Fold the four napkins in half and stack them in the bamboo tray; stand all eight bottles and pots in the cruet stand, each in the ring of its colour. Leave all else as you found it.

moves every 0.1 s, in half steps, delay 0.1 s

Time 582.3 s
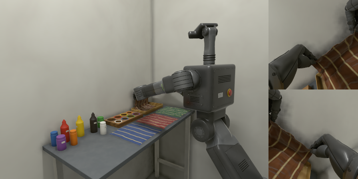C509 R533581666457587525425450544000t515547624i523553626m504550627r488547622l473549609e623566588 L502581627465587536560550438000t512454624i522451625m507446629r488454621l473451610e510548518

R507522487 L507524487
R511526485 L509526485e499512494
R513524485 L514526483e499512494
R515524483 L515524483e501512494
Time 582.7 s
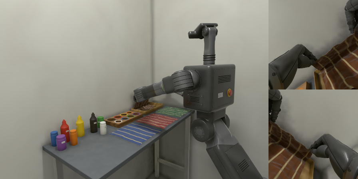C509 R534586664457587525425450543000t515547624i523553626m504550627r488547622l473549609e626570586 L504586625465587536560550438000t512454624i522451625m507446629r488454621l473451610e509550517

R517524483502498502500 L518526481502500500500
R520524482 L519524484
R522522482 L520524482
R522522482 L520520482500500502500
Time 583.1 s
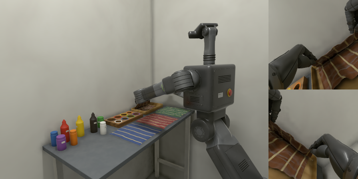C509 R538591661456586525425449542000t515547624i523552626m504550627r488547622l473549609e630575584 L507591623465586537560551438000t512454624i522451625m507446629r488454621l473451610e509554516

R520522482 L520522480
R520520482500500502500 L520520482502500502500
R522520480 L522520482
R522520482 L522520482
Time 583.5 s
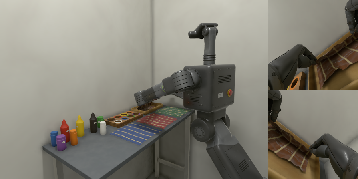C509 R542595658455586525426448542000t515547624i523552626m504550627r488547622l473549609e635579581 L511595619464586537560552439000t512454624i522451625m507446629r488454621l473451610e510557514

R522518480502500502500 L522520480
R520514482 L520516482502500500500
R517512483 L517514483e500506496
R513508487 L513510487
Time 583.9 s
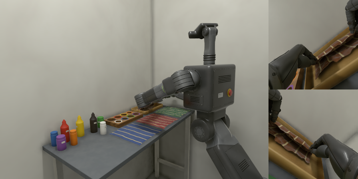C509 R546599655454585526426447542000t515547624i523552626m504550627r488547622l473549609e640583578 L515599616464585538560552439000t512454624i522451625m507446629r488454621l473451610e511560513

R509508489 L509504491500500502500
L505502492
hold
hold
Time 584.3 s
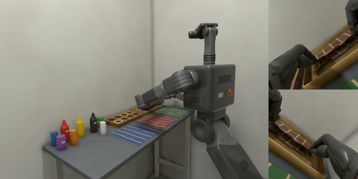C509 R547601654454585526426447542000t515547624i523552626m504550627r488547622l473549609e641584577 L517601615463585538559553439000t512454624i522451625m507446629r488454621l473451610e511560513

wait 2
R502498496i495479491 L500498496500500498500i497520490m498514492
R505498494498500496500t503524488i496482492m500491494r500502500l500501500 L503498494498500496500t506474488i497515493r500499500l500499500
R505498494497502494500t501504497i497495497m500500497r500507500l499507500 L505496494494500495500t505493496i499501499m499505495r499494500l499494500
R503494494497502492500t500497500i498498499m500501498r500505500l500504500 L505494494493500493500t504501500i499500500m500504497r500496500l499496500
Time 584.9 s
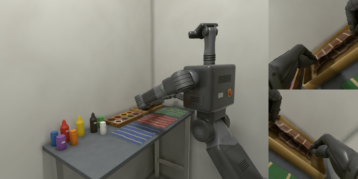C509 R548601653456586525425449543000t514547624i522553626m503550626r488549621l472551609e641584577 L518601614465586536560551438000t511454624i523451625m504446628r488452621l473449610e511560513

R502492496497500492500t501489501i500504499m501507499r500508500l500506500 L502492496493500493500t505509500i498493500m500498497r500492500l500494500
R502490496495500492500t502491501i499500498m501502499r500502500l500502500 L502492496493500491500t505506501i498496500m500502497r500497500l500498500
R502490496495500492500t502488500i499506498m501507499r500506500l500506500 L502490496493500493500t505510500i498491499m501496497r500493500l501495499
R503488494495500492500t500496500i499503500m500503500r500503500l500504500 L502490496495500494500t502504500i499496500m500498500r500498500l500497500
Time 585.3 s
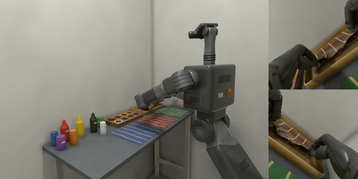C509 R549600653460589523423454545001t515538624i521554625m504555625r488555621l472556609e640583579 L518600614468589532562545436000t515461625i521446625m504446625r488446621l472445609e510559513

R505486492497500492500t500494500i500507501m500507500r500508500l500507500 L505488494495500494500t500506500i501494500m500493501r500493500l500494500
R507484491497500494500l500506500 L507486491t499502500i501498500m500496501r500496500l500495500
R509482491498500496500t500492500i500509500m500509500r500509500l500508500 L509482489496500498500t499507500i501493500m500492500r500491500l500493500
R513478493498500496500t500498500i500503500m500502500r500502500l500503500 L509480487498500498500t499502500i500498500m500498500r500498501l500497500
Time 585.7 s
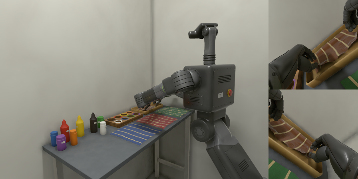C509 R550598652465591520421459546015t515532624i521562625m504562625r488562621l472564609e641582580 L520598613471591529564541435013t516467625i521439625m504439625r488439621l473438609e510558513

R519472492498500496500t500494500i500506500m500506500r500506500l500507500 L512472483496500498500t499506500i500494500m500494500r500494500l500493500
R523464488498500496500t500497500i500502500m500502500r500503500l500503500 L514466477496500496500t500502500i500498500m500498500r500498500l500497500
R522462482496500496500t500492500i500508500m500508500r500508500l500508500 L516460475496500496500t500507500i500493500m500493500r500493500l500492500
R520460480496500496500t500498500i500502500m500502500r500502500l500502500 L516460475496500496500t500502500i500499500m500499500r500498500l500498500e486482499
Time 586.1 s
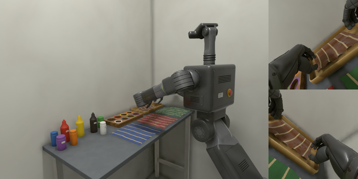C509 R554593651467592519420462546027t515526624i521568625m504568625r488569621l472570609e644581581 L522593610474592527565538434023t515472624i521434625m504434625r488434621l472432609e508556513

R518460479496500496500t500494500i500506500m500506500r500506500l500506500 L516460475496500496500t500506500i500494500m500494500r500494500l500494500e488480501
R518460479498500496500t500497500i500502500m500502500r500502500l500502500 L514462475496500496500t500502500i500499500m500499500r500499500l500499500
R516460477499498494500t500492500i500508500m500507500r500507500l500508500 L514460475496500496500t500507500i500493500m500493500r500493500l500493500
R516460475497500494500t500498500i500502500m500502500r500502500l500502500 L514460475496500498500t500502500i500499500m500498500r500499500l500498500
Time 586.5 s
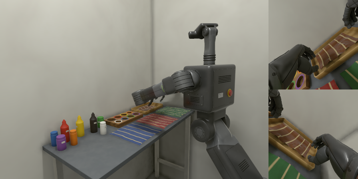C509 R558585646470594517419466547040t515519624i521574625m504574625r487575622l472577610e647580582 L526585605476594525566534433034t515478625i521429625m504428625r488428622l472426609e505553512

R512464477496500496500t500494500i500506500m500506500r500507500l501506500 L514464477496500498500t500506500i500494500m500494500r500494500l500494500
R512468479t500498500i500502500m500502500r500502500l501502500 L512468481496500498500t500502500i500499500m500499500r500499500l500499500
R508474483498500498500t500494500i500506500m500506500r500506500l500506500 L509476485496500498500t500507500i500493500m500494500r500493500l500494500
R505482486 L505482488498500498500t500507500i500493500m500493500r500493500l501494500
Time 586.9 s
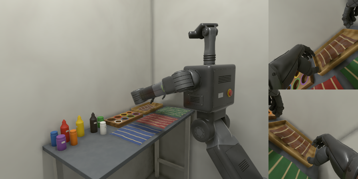C509 R560580643472595516418468547049t515515624i521579625m504579625r487580622l473582610e648579583 L528580602478595523566532432043t515482625i521424625m504424626r487424622l472422609e505551513

R501488492t500496500 L503488492
Ll500497500
hold
Lr500499500
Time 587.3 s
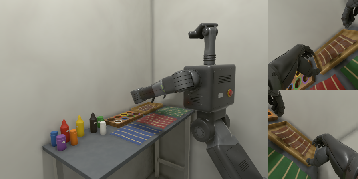C509 R560578642473595515418469548057t515511624i521583625m504583625r487583622l472586610e648578584 L529578601478595522566531432056t515489625i521418625m504417626r487417622l472415609e504551513

hold
B497499501
R500496496 B489497504
B477494508
B464490512
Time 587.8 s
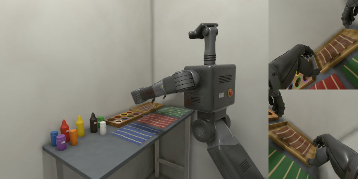C509 R561579639473595515417469547057t515511624i521583625m504583625r487583622l472586610e651578581 L530579598479595522567530433056t515489625i521418625m504417626r487416622l472415609e508551509

B453487516
B445484519
B440483520
L500500500 B439482521
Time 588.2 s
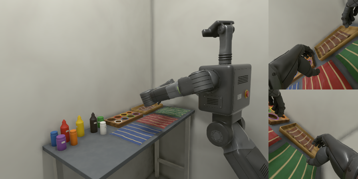C509 R573578621472595514415469542057t515511624i521583625m504583625r487583622l472586610e664578570 L544578579477595521570531436056t515489625i521418625m504417626r487416622l472415609e525551489

B438482521
B441483521
B445485519
B453487516
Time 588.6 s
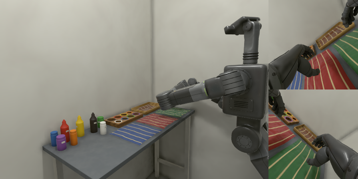C509 R587578602471595512412469537057t515511624i521583625m504583625r487583622l472586610e679578557 L561578557476595519575531441056t515489625i521418625m504417626r487416622l472415609e546551469

R496500500 B462489513
B474492509
B487496505
hold
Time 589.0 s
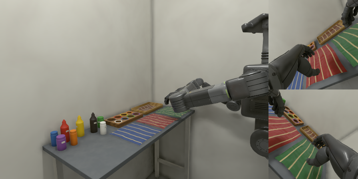C509 R593578595470595511412468534057t515511624i521583625m504583625r487583622l472586610e687578552 L568577550475595519576532443056t515489625i521418625m504417626r487416622l472415609e557551459

hold
hold
hold
hold
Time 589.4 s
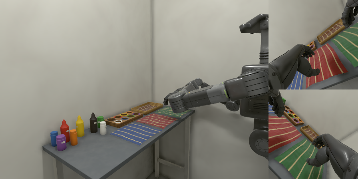C509 R591578596471595511411469534057t515511624i521583625m504583625r487583622l472586610e687578552 L566578551475595519576531443056t515489625i521418625m504417626r487416622l472415609e556551460

hold
hold
hold
hold
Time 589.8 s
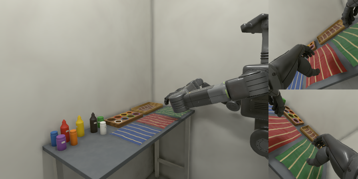C509 R592578596471595511411469535057t515511624i521583625m504583625r487583622l472586610e687578552 L567578550475595519576531443056t515489625i521418625m504417626r487416622l472415609e556551460

hold
R501498494 L500498496i500499500
R499504486502502504500i500501500m500501500r500501500 L497504488502502502500t500501500m500499500l500499500
R494514473503502506500t500498500i500502500m500502500r500502500l501502500 L490514475505502506500t500502500i500498500m500498500r500498500l500498500
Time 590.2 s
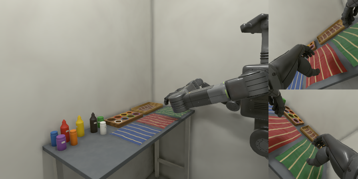C509 R592579595470595511412468535057t515511624i521583625m504583625r487583622l472586610e688579551 L567578550475595519576532443057t515489625i521417625m504417626r487416622l472415609e556551459

R490524457505504510500 L483526460509504509500
R487532445507506515500t500498500i500502500m500502500r500502500l500502500 L476534450511506511500t500502500i500498500m500498500r500498500l500498500
R487538439509506517500 L475538446513508513500t500502500
R487540439509506517500t500498500i500502500m500502500r500502500l500501500 L475540444513508515500t500503500i500498500m500498500r500498500l500498500
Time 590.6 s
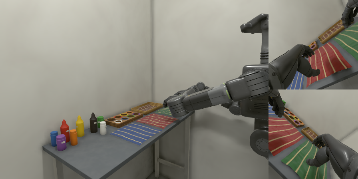C509 R589585586462591516416459536061t515509624i521585625m504585625r487586622l472589609e691587543 L562584542469591526571541442061t515491625i521415625m504415625r487414622l472412609e551556448

R487538441509506517500 L477540446513506515500t500502500i500498500e478518434
R487540439509508517500t500498500i500502500m500502500r500502500l500502499 L477540446513506513500t500502500i500497500m500497500r500498500l500498499
R485540439509508517500t500498500 L474538448513506513500i500498500m500498500r500498500
R485538439509506517500t500497500i500502500m500502500r500502500l500502499 L475540446513506513500t500502500i500498500m500498500r500498500l500497499
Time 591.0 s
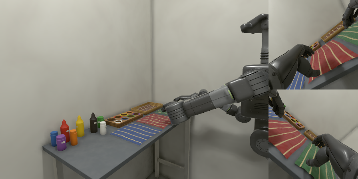C509 R587592575453585523423448537065t515507624i521587625m504587625r487588622l473588610e693596529 L558592532462585535564552443066t515493625i521412625m504412625r487412622l473412610e548560435

R487538441509506517500i500502500m500502500r500502500l500504499 L476538448513506515500t500502500r500498500
R489538443509506517500t500498500i500502500m500502500r500502500e509530418 L476540448513508513500t500502500i500498500m500498500r500498500l500496499e492510433
R489536447509506515500e512522433 L480536452511508513500t500502500e493504441
R490530453507506513500t500499500i500501500m500501500r500501500l499503499e511514447 L482532458509506511500
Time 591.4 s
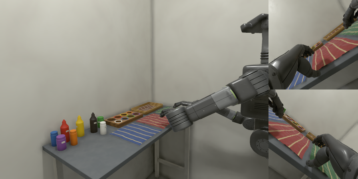C509 R583600563445578531432437537070t515504624i521589625m504589625r487590622l473591609e695602514 L552600522456577545555563445071t515496625i521410626m504410625r487410622l473408608e546562422

R491524463505504510500i500501500r500501500e506510454 L487524469507504509500l500499500
R494518473503502508500e501508462 L488516477505502506500
R497510486e500504476 L495508488
Re499502490
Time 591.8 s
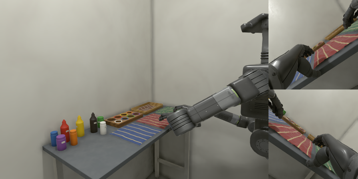C509 R582603559442574533435433537071t515504624i521590625m504590625r487591622l472592608e696604506 L550603518453574548552567447071t515496625i521410625m504410625r487410622l473409608e546563416

hold
hold
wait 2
R502500504 L500498504
hold
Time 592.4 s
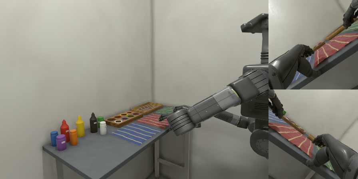C509 R582603559442574533435433537071t515504624i521590625m504590625r487591622l472592608e696604506 L550603518453574548552567447071t515496625i521410625m504410625r487410622l473409608e546563416

hold
hold
R505516494 L500518498t500501500i500499500m500499500r500499500
R505534490 L499536494
R505546490 L501546494
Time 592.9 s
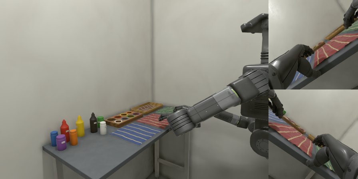C509 R583607559442574533435433537071t515504624i521590625m504590625r487591622l472592608e697604505 L550607518454574548552567447072t515497625i521409626m504410625r487409622l473409608e547564416

R502540496 L500540498
R502534498 L500534500
R500526500 L500526500
R500518500 L502518500
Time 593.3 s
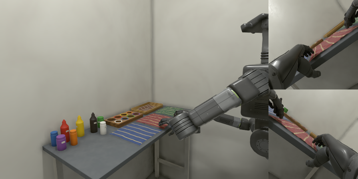C509 R583613558442574533435433537071t515504624i521590625m504590625r487591622l472592608e698604503 L550613518453574548552567447073t515497625i521409626m504409625r487409622l473409608e549567416

R502512500t500501500r500499500l500499500 L504512500t500499500i500501500m500501500r500501500
R504506498502500502500i500499500m500499500 L504506498502500502500t500496500i500502500e502502504
R504502496502502504500t500502500i500497500m500498500r500498500l500499500 L506502497504500502500t500499500m500502500r500502500l500501500e502502504
R506502497502502504500t500505500i500498500m500498500r500495500l500498500 L506502497504500504500t500497500r500505500l500504501
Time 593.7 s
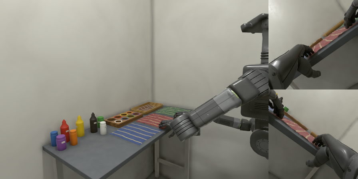C509 R583615558441573534436432536070t515505624i521590625m504590625r487590622l473588610e698605501 L550615517453573549551568448071t515495625i521409625m504409625r487410622l473410609e549568417

R506502497504500504500t500502500i500498500r500498500l500501500 L506500495504500504500t501489500i500507500m500505500r500505500l500504500
R506500497504500504500t500504500i500497500r500496500l499499499 L506500495504500504500t500498500i500504500m500504500r500501500l499498499
R506500497503500506500t501510500i500493500m500496500r500496500l499500499 L508500495504500504500t500493500i500506500r500502500l499499499
R506498497t500501500i500495500m500495500r500499500l499501499 L508500495504500504500t500503500i500502500r501500500l499495499
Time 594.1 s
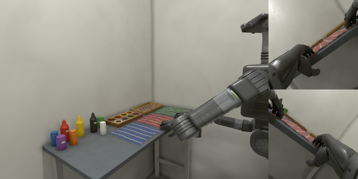C509 R584615557439571535438430535066t515509624i521589625m504590625r487586622l473585610e699605499 L551615517451571551549571449063t515490625i521412625m504411626r487414622l473416610e550569416

R506500495502500504500t500506500i500495500m500497500r500498500l499501498 L508500497504500504500t500499500m500501500r500503500l499499499
R506500495504500504500t500497500i500497500r500501500l499506498 L508500497504500502500t500492499i500506500m500503499r500504500l499500499
R506500495503500506500t500501500i500498500m500499500r500497500l500499499 L506498497506500505500t500499500i500505500m500505500r500502500l500500499
R506500497503500506500t500507499i500495500m500497500r500497500 L506498495l499497498
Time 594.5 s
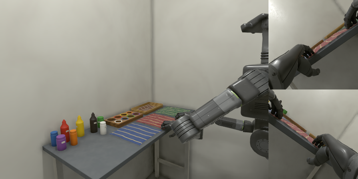C509 R585615556437568537441427534059t515513624i521586625m504587625r487584622l472586609e700605497 L553615516449568553547573451057t515485624i521414625m504413625r487417622l473418611e551571416

R506498497501500506500t500501500i500495500m500495500r500498500 L508498495504500504500t500497500m500501500r500503500l499499498
R506498497504500504500t500499500m500495500 L508500495504500504500t500490499i500505500m500501500
R506498495504500504500t500502500m500499500r500497500l500498500 L508498497506500505500t500499500m500505500l499497498
R506500495504500504500t500510499i500495500m500498500 L506498497506500505500t500498500m500503500r500504500l500501499
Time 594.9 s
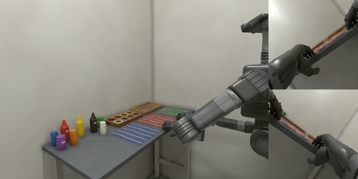C509 R586615555434565538444424532054t515514624i521583625m504584625r487582622l473583610e701605495 L554615515447565555545576453050t515481624i521417625m504415625r488419622l473418610e552572416

R504498496501500506500t500501500m500495500r500498500 L506498497504500504500t500504500r500502500l500502500
R504498496501500506500t500501500i500496500m500498500r500497500l500497500 L506500497504500504500t500500499i500501500r500502500l500504500
R506498497503500506500t500505500i500494500m500497500r500496500l500496500 L506498497504500504500t500495500i500503500m500502500r500503500l500503500
R506500497t500498500i500497500m500496500r500499500l500499500 L506498497506500505500t500492499i500504500m500502500
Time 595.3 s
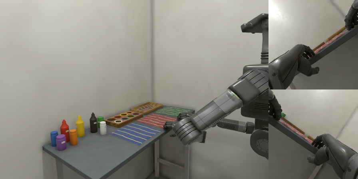C509 R587615554432562539447421531047t515519624i521579625m504581625r487578622l473580610e702605493 L555615514445562556543579456049t515483624i521419625m504418625r488422622l472420609e553573415

R506498497504500504500t500503500m500498500r500497500l500497500 L508496495l500502500
R506498497504500504500t500505499i500496499m500497499r500497500l500497500 L508498495504500504500t500494499i500504499m500503499r500503500l500503500
R506498495503500506500 L508498497504500504500t500497500i500504500m500503500l500503500
R506498495501500506500i500496500m500498500r500498500l500498500 L506498497506500505500r500503500
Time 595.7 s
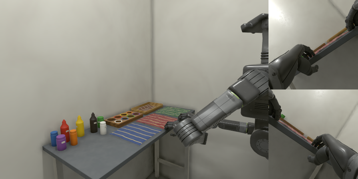C509 R588614554430558541449419529038t515524624i521576625m504578625r487574622l473576610e703605492 L556615513443558558541581458037t515474623i521423625m504421625r488425622l472423609e554574415

R506500497502500504500t500503500i500497500m500498500r500498500l500498500 L506498497t500498500i500503500m500502500r500502500l500502500
R504498498502500502500t500493501i500499501m500497501r500501500l500502500 L504498496502500502500t500507501i500502500m500504500r500499500l500499500
Lm500503500
Ri500499500r500502500
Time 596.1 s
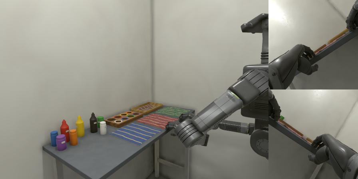C509 R589614553428556542451417528038t515522624i521575626m504575626r487574622l472577610e704605491 L557614513442556559539583460038t515478624i521425625m504425625r488426622l472424609e554575415

Ri500498500
Li499501500
Rm500499499
R500500500
L500502502i500502500
hold
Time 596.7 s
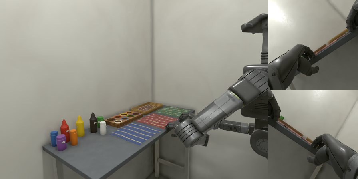C509 R589614553428556542451417528040t515519624i521574626m504574625r487575622l473577610e703605491 L557614513442556559539583460040t515480624i520425625m504425625r488425622l472423609e554575415

hold
Ri499499499 L500500500500500500500
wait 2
R500492500t500497500i500502500m500503500r500503500l500503500 L500492500t500503500i501499500m501498500r500497500l500497500e494492503
R502484500498500498500i500503500m500504500 L502486500496500498500
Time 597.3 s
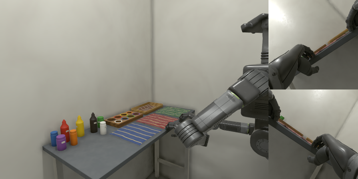C509 R589614553428556542451417528041t515519624i520575625m504575625r487576622l472578610e703605490 L557614513442556560539583460041t515481624i521425626m504425625r488425622l472423609e554575415

R502484500496500496500t500495500i501506500m500506500r500505500l500505499 L500484500496500496500t500506500i500494500m500495500r500495500l500495500
R502490502496500496500t500497500i501503500m500502500r500502500l500502499 L500488500496500496500t500502500i500497500m500498500r500498500l500498500
R495494506496500496500t500494500i500506500m500505500r500506500l500505500 L496494504496500496500t500506500i500493500m500494500r500494500l501496500
R491496509498500496500t500497500i500502500m500502500r500503500l500502500 L491496507t500502500i500498500m500499500r500498500l500498500
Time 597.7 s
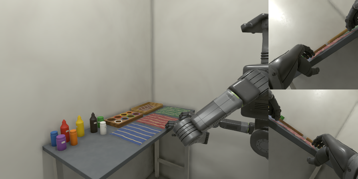C509 R589612553430559540449419530051t515514624i521580625m504580625r487580622l472583609e704605492 L557612512444559558541581458050t515485624i521420626m504420625r488420622l472418609e553573415

R487500513498500496500t500494500i500506500m500506500r500507500l500505500 L485500511496500498500t500507500i500494500m500494500r500493500l500493500
R487504513498500496500t500498500i500502500m500502500r500502500l500502500 L483502513496500498500t500502500i500499500m500498500r500498500l500498500
R485504515t500493500i500507500m500507500r500506500l500506499 L481504514t500507500i500494500m500493500r500494500l501497500
R483504517 L481504516t500506500i500494500r500495500l501498500
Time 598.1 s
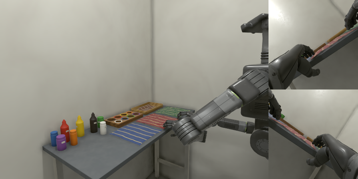C509 R586613556432561540447421530065t515507624i521587625m504587625r487587622l472589609e701605494 L554613515445561557543579456063t515492624i521414626m504414625r487413622l473412609e552572415

R481506516 L478506518
R481506516 L476506520m500498500l500497499
R487506513 L481506516
R491506509 L487506511
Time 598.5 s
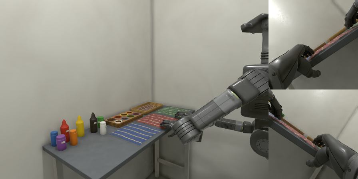C509 R582614558431561540447421530070t515504624i521589625m504590625r487589622l472591608e698605497 L550614518445561557543579456070t515496624i521411626m504411625r487410622l473410609e552572417

R496508504 L495506506
R498508502 L500506502e499498508
R500510500 L502510500
R502512500 L500512500
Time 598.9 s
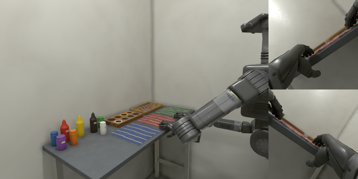C509 R582616559432561540447421530070t515504624i521589625m504590625r487589622l472591608e697605497 L549616519445561557543579456070t515496624i521411626m504411625r487410622l473410609e552572418

R502512500 L500512500
R502508500 L502508500
R504506498 L504508498498500498500
R506504497498500498500m500498500 L506506497i499502500
